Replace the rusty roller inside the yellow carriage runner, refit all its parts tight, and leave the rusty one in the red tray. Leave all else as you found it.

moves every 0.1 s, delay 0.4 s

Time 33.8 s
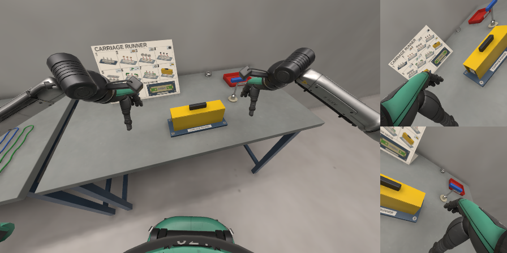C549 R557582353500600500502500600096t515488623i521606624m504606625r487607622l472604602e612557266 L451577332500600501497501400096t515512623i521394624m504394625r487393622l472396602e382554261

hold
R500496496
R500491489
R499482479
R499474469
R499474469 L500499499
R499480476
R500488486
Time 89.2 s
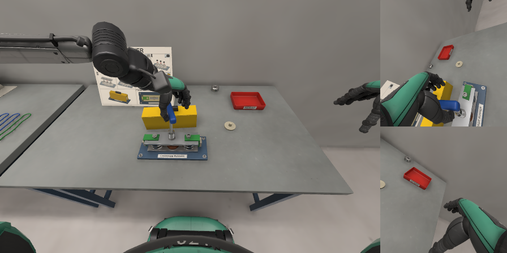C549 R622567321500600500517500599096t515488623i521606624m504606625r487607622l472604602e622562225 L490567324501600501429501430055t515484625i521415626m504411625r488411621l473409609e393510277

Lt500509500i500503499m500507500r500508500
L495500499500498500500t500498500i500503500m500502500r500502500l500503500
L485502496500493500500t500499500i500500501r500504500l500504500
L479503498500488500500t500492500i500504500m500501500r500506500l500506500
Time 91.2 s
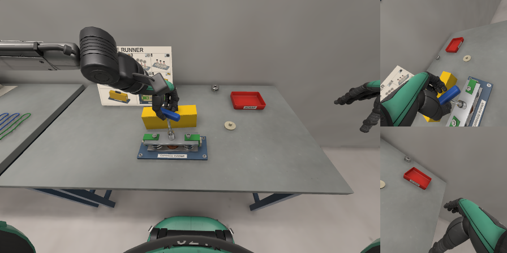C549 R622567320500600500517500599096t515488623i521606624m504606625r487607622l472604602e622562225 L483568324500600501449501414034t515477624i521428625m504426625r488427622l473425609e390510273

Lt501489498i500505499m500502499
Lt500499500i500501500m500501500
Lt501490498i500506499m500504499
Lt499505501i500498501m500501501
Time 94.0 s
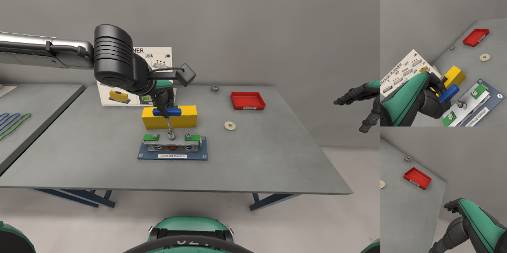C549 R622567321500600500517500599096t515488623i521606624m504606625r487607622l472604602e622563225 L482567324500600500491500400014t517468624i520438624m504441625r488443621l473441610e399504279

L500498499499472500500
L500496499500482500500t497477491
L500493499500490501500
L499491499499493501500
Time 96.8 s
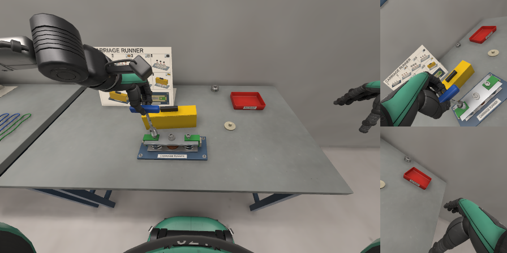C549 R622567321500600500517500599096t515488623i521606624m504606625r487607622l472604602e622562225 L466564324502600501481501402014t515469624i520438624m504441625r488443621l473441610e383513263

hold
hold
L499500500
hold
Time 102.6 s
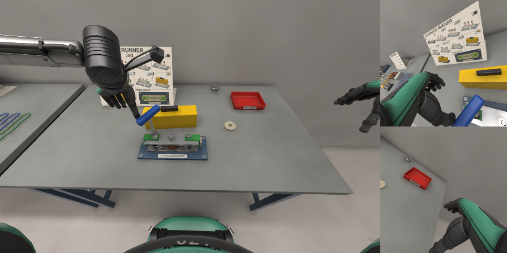C549 R622567321500600500517500599096t515488623i521606624m504606625r487607622l472604602e622563225 L454568327500600501561501420071t515498624i521411625m504411625r488411621l473410609e392507273

L509499530500508499500t501499500
L496499529500508499500
L484499524501508500500t502496501
L476500514501508500500t502496501
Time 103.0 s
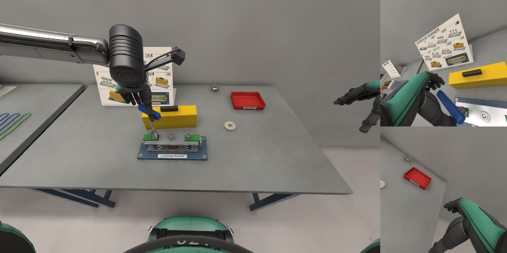C549 R622567321500600500517500599096t515488623i521606624m504606625r487607622l472604602e622562225 L467568332499600500549501413083t513505624i521407625m504407625r488406621l473407608e400504280

L473500502501508500500t501495501e476507479
L479500496500506500500t500495500
L490499497t499496500
hold
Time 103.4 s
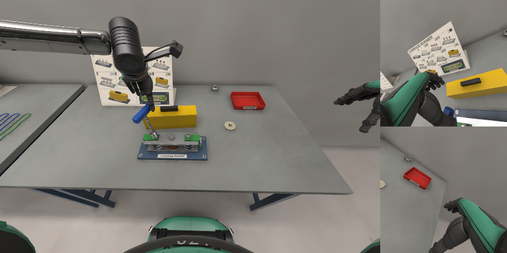C549 R622567320500600500517500599096t515488623i521606624m504606625r487607622l472604602e622562224 L462568342500600500538500408082t516503624i521407625m504407625r488406621l473407608e396507278

hold
Lt498500500
L497500493501502500500t499501500
L493500482501505499500
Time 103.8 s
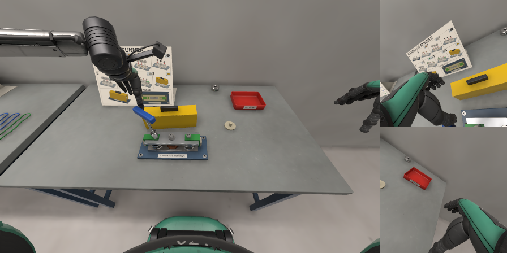C549 R622567320500600500517500599096t515488623i521606624m504606625r487607622l472604602e622562225 L456568342500600500533500406076t516498624i521407625m504407625r488406621l473407608e392508274

L497499474500507499500t499502500
L507499472500508500500
L519499477500508501500t499502500
L529500485499508500500e511490510
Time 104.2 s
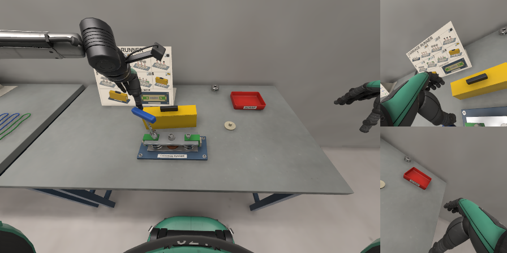C549 R622567320500600500517500599096t515488623i521606624m504606625r487607622l472604602e622562224 L455568338500600501530501405076t516498624i521407625m504407625r488406621l473406608e388509270

L533500497499508500500t500502500
L531499509500508500500
L524500520500508500500
L514499528500508500500t502500500
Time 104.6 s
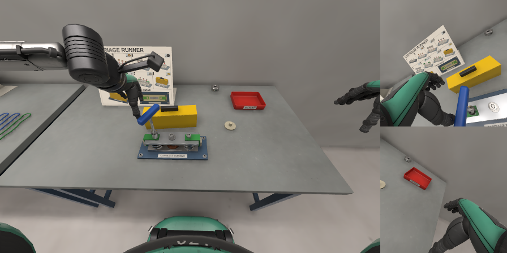C549 R622567320500600500517500599096t515488623i521606624m504606625r487607622l472604602e622562225 L462568329500600501519501402078t514499625i521407625m504407625r488406621l473406608e388509270

L502499529500508499500
L490499526500508499500e495504497
L480500517501508499500t501498500
L474500505501508500500
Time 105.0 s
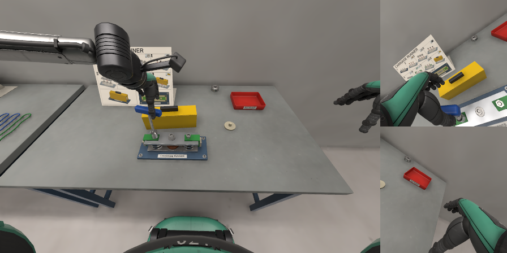C549 R622567321500600500517500599096t515488623i521606624m504606625r487607622l472604602e622562225 L472568336499600500507500400080t514502624i521407625m504407625r488406621l473406608e395507278

L475500493500508500500t500498500
L480499482500508500500t499498500
L490499474500508500500t498499500
L502499470500508500500
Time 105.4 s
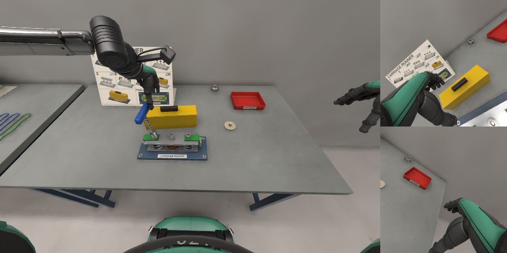C549 R622567320500600500517500599096t515488623i521606624m504606625r487607622l472604602e622562224 L466568343500600501495501400079t517500624i521407625m504407625r488406621l473406608e391510274

L514499473500508500500
L525500479500508500500t499502499e504493504
L531500490500508500500e514487515
L533500503499508500500t500502500
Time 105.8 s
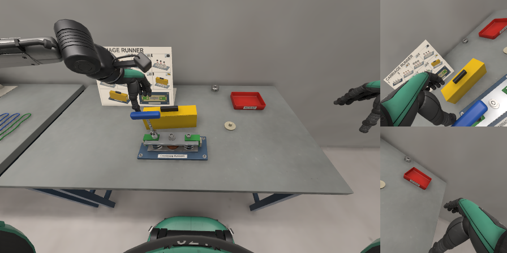C549 R622567321500600500517500599096t515488623i521606624m504606625r487607622l472604602e622562225 L461567334500600501483501401076t515498624i521407625m504407625r488406621l473406608e383514265

L528499515499508500500t501502500
L519499524500508500500
L507500527501508499500
L494499526501508499500t501498501
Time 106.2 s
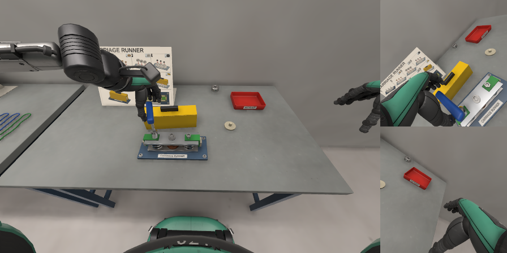C549 R622567320500600500517500599096t515488623i521606624m504606625r487607622l472604602e622562225 L471567329500600501473501404078t513499624i521407625m504407625r488406621l473406608e385512267

L483499519500508499500t501498501
L476500510500508500500e486508487
L474500497500508500500t500498500e482507480
L476499485501508500500t499499500
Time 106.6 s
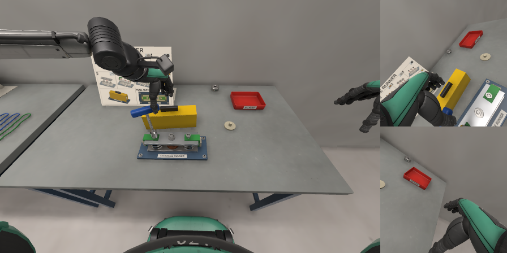C549 R622567320500600500517500599096t515488623i521606624m504606625r487607622l472604602e622562225 L477567340500600501460501409080t515502624i521407625m504407625r488406621l473406608e392510275

L485499475500508500500
L496500469500508500500t498501500
L507500471500508500500
L515500476499508500500t499502500
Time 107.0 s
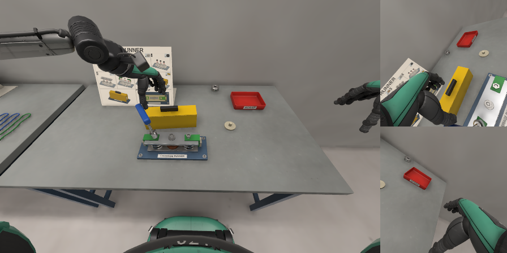C549 R622567320500600500517500599096t515488623i521606624m504606625r487607622l472604602e622562224 L467567339500600501449501414076t516498625i521407625m504407625r488406621l473406608e385514268

L517499483499508500500t501500500i500502500m500501500r500503500l499501501
L515499489500508500500t501492500i500506500m500503500
L511500493500508500500t502484500i500509501m500505500r500506500l500504501
L508500494499508500500t502475499i500513501m500507500
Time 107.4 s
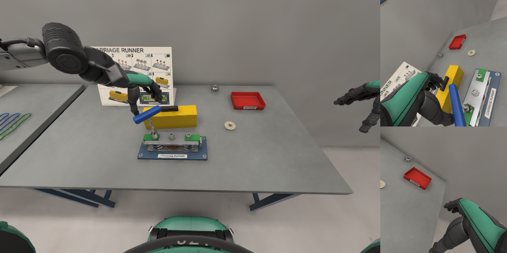C549 R622567321500600500517500599096t515488623i521606624m504606625r487607622l472604602e622562225 L468567328501600501439501421077t514499625i521407625m504407625r488406621l473406608e381517263

L507499495500508500500t502482499i500509500m500505500
L506499496500508499500t501486499i500507500e502496501
L505500497500508499500t500510500i500499499m500505500r500506500l500505501e503497502
L504500497500508500500t499515500i500497500
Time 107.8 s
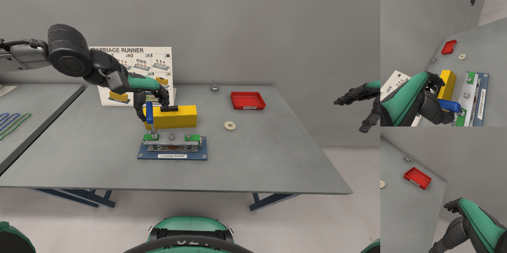C549 R622567320500600500517500599096t515488623i521606624m504606625r487607622l472604602e622562225 L473567324500600501430501429058t515486625i521416626m504411625r488411621l473410609e382516264

L503500498500506500500t499513500i500499500m500506500r500507500l499504500
Lt500503500i500501500l499502500
L495501499500498500500t501500500i500504500m500504500r500504500l500503500
L486502495500493500500t500495500i500502500m500500501r500503500l500505500
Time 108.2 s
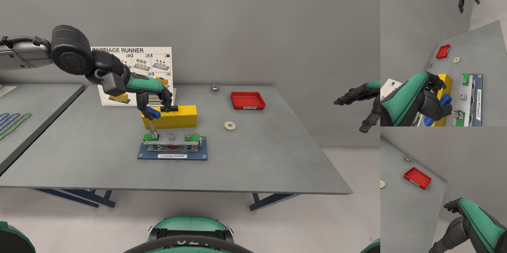C549 R622567321500600500517500599096t515488623i521606624m504606625r487607622l472604602e622562225 L476567322501600501422501438051t515484624i521420625m504417625r488416621l473414609e383516265

L479503497500488500500t501487499i500505500m500502500r500505500l500507500
L476503506500485500500t501477496i500510498m500505499
L481502510500488500500t500498500i500503500m500505500l500502500
L491501506500494500500t500498500i500503500m500502500
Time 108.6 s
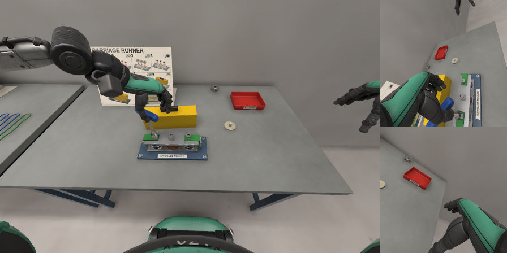C549 R622567320500600500517500599096t515488623i521606624m504606625r487607622l472604602e622562224 L473568321501600501423501436051t515488624i521422625m504421625r488421621l473418609e381517263

L498500502t499509502i500497501m500501501
hold
hold
L500500500500498500500t500499500i500501500r500502500l500502500
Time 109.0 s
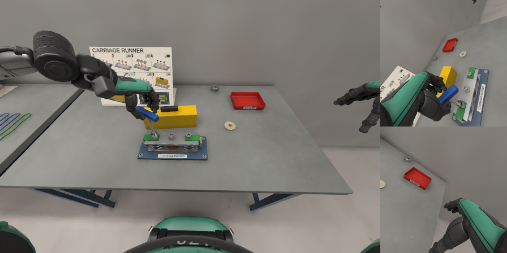C549 R622567321500600500517500599096t515488623i521606624m504606625r487607622l472604602e622562225 L466569324501600501434501425035t515477624i521427625m504425625r488425621l473423609e379520258

L500500501500496500500t501493499i500504499m500502499
L500500501500493501500t500497500i500502500l500502500
L501500501500491501500t500492498i500504499m500503499
L501500500500492500500t499503500i500499500m500501500
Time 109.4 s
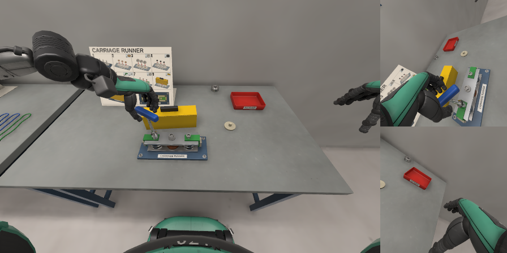C549 R622567321500600500517500599096t515488623i521606624m504606625r487607622l472604602e622562225 L466569324501600501435501424039t515480624i521426625m504426626r488425621l473423609e379520258

L501500500500494500500t500500501i500501501m500502501r500502500l500502500
Lt500500502i500503501m500504501r500504500l500505500
Lr500504500
Lt500496499i500503499m500502499r500504500l500504500
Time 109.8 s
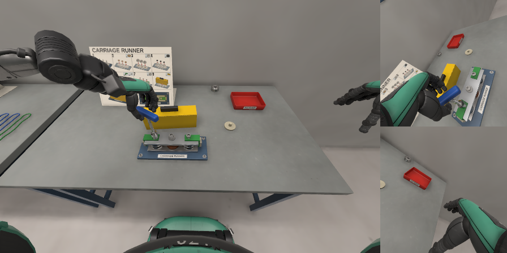C549 R622567321500600500517500599096t515488623i521606624m504606625r487607622l472604602e622562225 L466569324500600501444501417029t515474623i521430625m504428625r488427621l473425609e379519260

Lt501488497i500507499m500504499r500508500l500508500
Lt500494500i500505500m500505500r500504500l500504500
Lt500498500r500504500l500505500
Lt499505501i500498500m500504500r500499500l500505500
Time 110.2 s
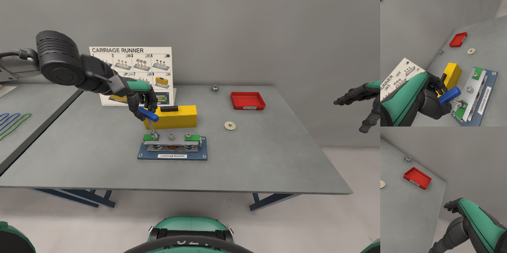C549 R622567321500600500517500599096t515488623i521606624m504606625r487607622l472604602e622562225 L466569325500600501446501416026t515474625i521433625m504432625r488431621l473429609e380518260

Lm500505500
Lm500505500r500499500l500505500
Lm500505500l500506500
Lt501493498i500502499m500501499l500501500
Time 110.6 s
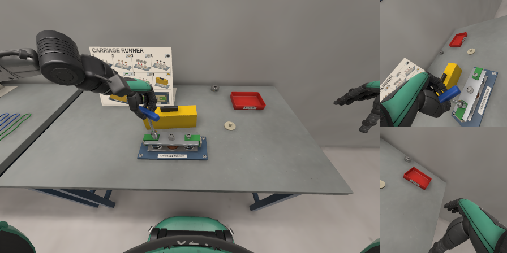C549 R622567321500600500517500599096t515488623i521606624m504606625r487607622l472604602e622562225 L466569325500600501446501416019t515470624i521437626m504437625r488436621l473436609e380518260

Lt502481495i500508498m500503498r500502500
Lt503472490i499513496m500505497r500503499
Lt502474490i499512496m500509496r500503499
L500499500500498500500t502476491i499513496m501511495r500503499l500501500
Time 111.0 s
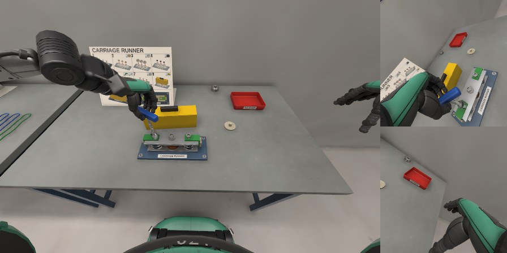C549 R622567321500600500517500599096t515488623i521606624m504606625r487607622l472604602e622562225 L466569325500600501446501416021t515473625i521434625m504441626r488435621l473442610e380518260

L500498500500496500500
L500497500500496500500t501477491
L499496500500496500500
L500495500500496500500
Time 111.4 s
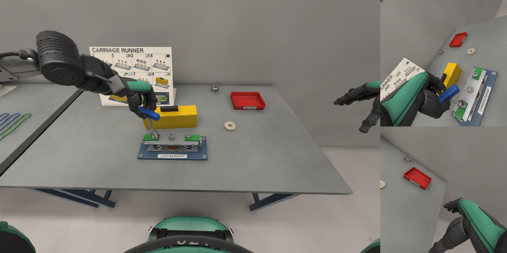C549 R622567321500600500517500599096t515488623i521606624m504606625r487607622l472604602e622562225 L466569325500600501447501415014t516467623i520437624m503439626r488438621l473440609e380518260

L500495500500494500500
L500496499500483500500e506489506
L499497499499471500500
L499497500500465501500
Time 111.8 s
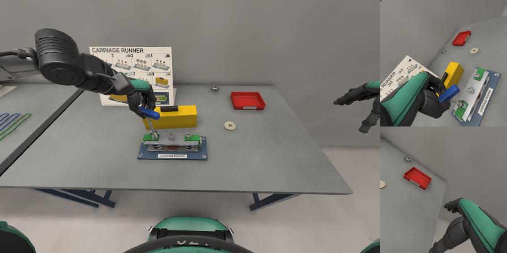C549 R622567321500600500517500599096t515488623i521606624m504606625r487607622l472604602e622562225 L466568325500600501453501412014t516467624i520438625m504439625r488439620l473441610e380518260

L500498500500463501500
L500499500500463500500e524480525
L499499499500463500500
L499499499499463501500
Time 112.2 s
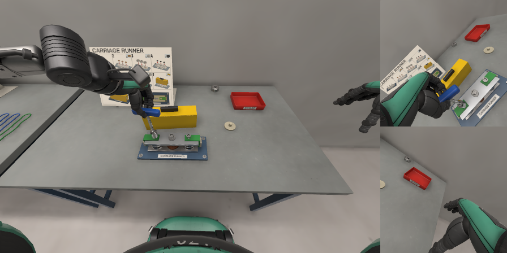C549 R622567321500600500517500599096t515488623i521606624m504606625r487607622l472604602e622563225 L466567325500600500487500401014t516468624i520438625m504439625r488439620l473441610e384513265

L500499499499465501500e530485524
L500497499500476501500t500477491r500501500
L500495499500487501500
L499492499499492500500
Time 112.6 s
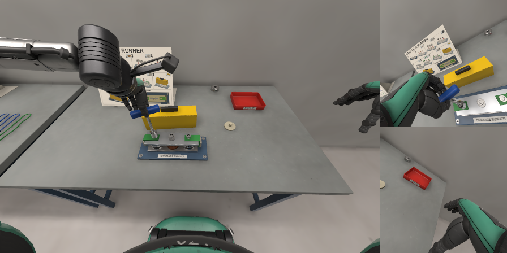C549 R622567321500600500517500599096t515488623i521606624m504606625r487607622l472604602e622563225 L465567325501600500541500409014t516467624i520438625m504439625r488439620l473441610e394506276

L499491499499493500500
L500493500
L501497500
hold
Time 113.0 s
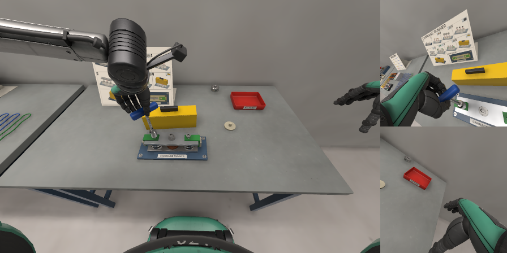C549 R622567320500600500517500599096t515488623i521606624m504606625r487607622l472604602e622562225 L465565324500600500563500422014t516467624i520438625m504439625r488439621l473441610e400502280

hold
Lt499477491m500511495r500502500
hold
L503497501
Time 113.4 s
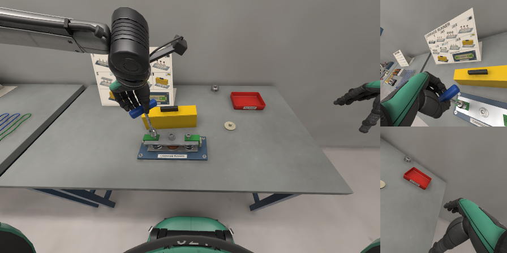C549 R622567321500600500517500599096t515488623i521606624m504606625r487607622l472604602e622562225 L465563324500600500565500424014t515467624i520438625m504439625r487439621l473441610e401502280

L507492503500502500500
L518491506500505500500
L534494512501509500500i500513495r501503499e525492514
L546498516501513500500e534492518
L550499517501514500500e536496519
L550499517501514500500e536500518
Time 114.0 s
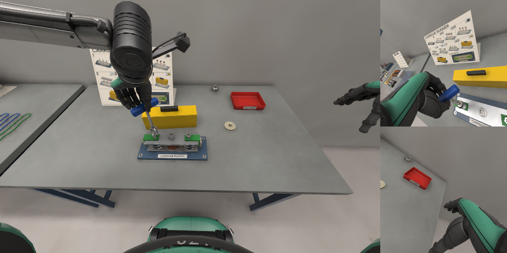C549 R622567321500600500517500599096t515488623i521606624m504606625r487607622l472604602e622562225 L469561326500600500563500422014t515468624i520438625m503439625r487439621l473441610e404501282

L549499517501514499500e536500515
L549500517501514499500t499478492r500502499e537501513
L549499518501514500500
L550500518501514500500
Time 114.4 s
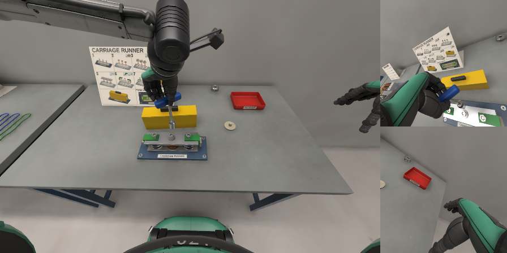C549 R622567321500600500517500598096t515488623i521606624m504606625r487607622l472604602e622563224 L486561332499600500549501413014t515468624i521438624m503439625r488440621l473441610e415499287

L550501517501514499500
L548506517501514499500e535509507
L545515516501513499500
L543522516502512499500
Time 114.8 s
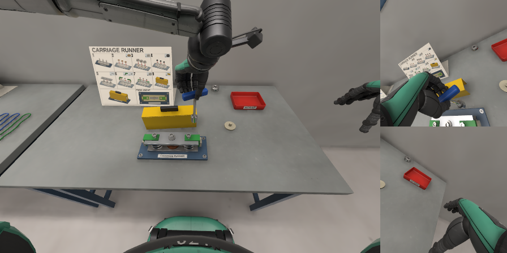C549 R622567320500600500517500599096t515488623i521606624m504606625r487607622l472604602e622562225 L510561340499600501528501404014t515468624i521438624m503439625r488440621l473441610e435500295

L541526515502512500500
L541528515501512500500e531532505
L541528515501512499500e531543506
L535524512501510499500e526543503
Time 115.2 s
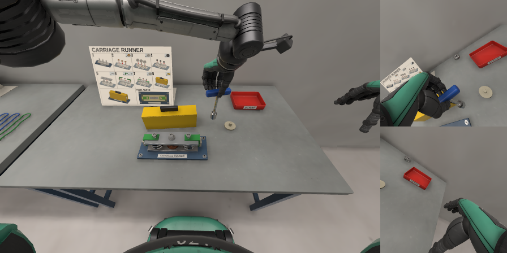C549 R622567320500600500517500599096t515488623i521606624m504606625r487607622l472604602e622562225 L530567347499600502509502400014t515468624i521438624m503440625r488440621l473441610e451506298

L525519509502507499500e519532500
L515511506502504499500e512520499
L506504502501502500500
hold
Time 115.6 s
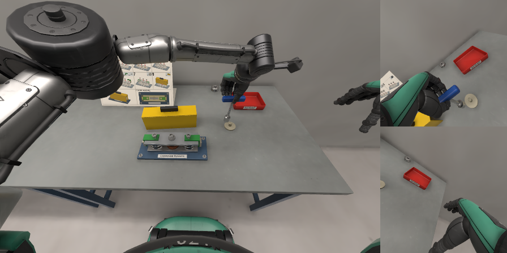C549 R622567321500600500517500599096t515488623i521606624m504606625r487607622l472604602e622562225 L546577352499600502494502400014t515468624i521438624m503440625r488440621l473441610e461517300

hold
hold
hold
L499501501498500499500
